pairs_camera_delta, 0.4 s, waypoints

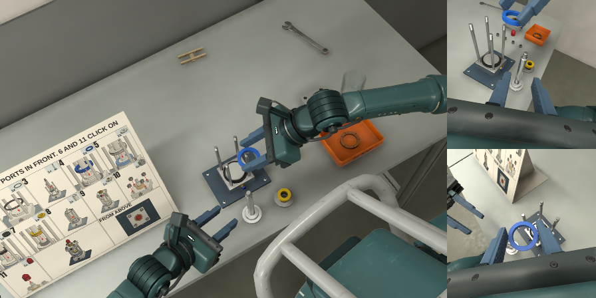R 51 13 931, -65 39 66, -5 -88 47, 48. L 0 144 921, 63 -39 67, 75 54 -38, 35. Base. Camera 1019, -11 -47 -88

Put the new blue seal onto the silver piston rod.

R: position x=-2 y=+66 z=-11 rotation rx=-0.7 ry=-2.4 rz=-4.6 grip=-10 | L: position x=+0 y=+0 z=+0 rotation rx=-0.1 ry=+0.4 rz=+0.6 | base forward=-1 left=+0 turn_left=+0.0
